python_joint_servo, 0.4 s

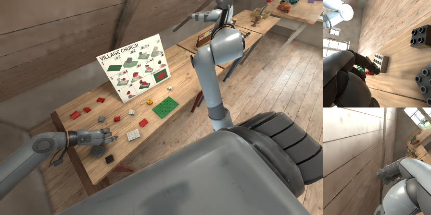R joints 5 24 11 141 -19 -67 112, 511 -403 459, 99 11 -6, 11 -98 14, 96, tips 17 -13 122, 29 106 123, 6 107 125, -18 107 121. L joints 2 76 -27 133 103 -45 -100, 396 148 59, 44 -32 -84, 48 87 -8, 59, tips 17 5 124, 28 -97 125, 6 -44 75, -13 -40 67. Torso joints 602. Camera 113 -30 603, 48 -23 -84, -43 -90 0
right.servo_j([0.081, 0.422, 0.188, 2.469, -0.334, -1.173, 1.962])
right.gripper.move(0.096)
right.move_thumb(0.017, -0.013, 0.122)
right.move_index(0.029, 0.106, 0.123)
right.move_middle(0.006, 0.107, 0.125)
right.move_ring(-0.018, 0.107, 0.121)
left.servo_j([0.039, 1.318, -0.478, 2.321, 1.804, -0.782, -1.739])
left.gripper.move(0.059)
left.move_thumb(0.017, 0.005, 0.124)
left.move_index(0.028, -0.097, 0.125)
left.move_middle(0.006, -0.044, 0.075)
left.move_ring(-0.013, -0.040, 0.067)
torso.move(0.602)

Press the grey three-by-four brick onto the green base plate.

right.servo_j([0.081, 0.422, 0.189, 2.468, -0.333, -1.172, 1.962])
left.servo_j([-0.211, 1.469, -0.230, 2.329, 2.068, -0.826, -1.999])
left.gripper.move(0.058)
left.move_middle(0.006, -0.044, 0.076)
